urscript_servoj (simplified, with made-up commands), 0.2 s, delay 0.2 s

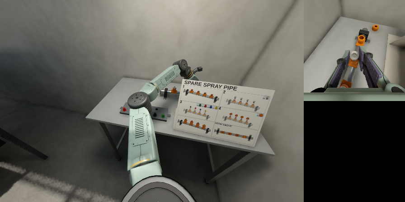R joints -24 90 76 61 65 64 43, 920 -246 131, 19 -73 -65, -97 -25 -1, 25. Torso joints 614. Base. Camera 240 13 533, 75 11 -65, 15 -99 0
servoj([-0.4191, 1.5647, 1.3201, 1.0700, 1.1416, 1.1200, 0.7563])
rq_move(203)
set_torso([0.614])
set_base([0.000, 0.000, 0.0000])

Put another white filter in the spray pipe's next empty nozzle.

servoj([-0.4245, 1.5388, 1.3324, 1.0818, 1.1524, 1.1008, 0.7655])
rq_move(219)
set_base([0.000, 0.000, 0.0001])
